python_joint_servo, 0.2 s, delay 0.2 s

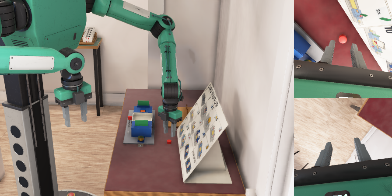R joints 88 68 -105 131 -102 77 -91, 415 -294 331, 1 1 -100, 41 91 1, 50. L joints 63 38 -108 88 66 -56 -48, 531 224 57, 1 0 -100, 94 -33 1, 36. Torso joints 870. Base. Camera 1129 -1153 902, -42 81 -41, 89 46 0
right.servo_j([1.544, 1.186, -1.833, 2.293, -1.775, 1.352, -1.588])
right.gripper.move(0.050)
left.servo_j([1.106, 0.660, -1.886, 1.531, 1.151, -0.981, -0.844])
left.gripper.move(0.036)
torso.move(0.870)
base.move(0.000, 0.000, 0.000)

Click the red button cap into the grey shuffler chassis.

left.servo_j([1.081, 0.642, -1.887, 1.494, 1.140, -0.959, -0.851])
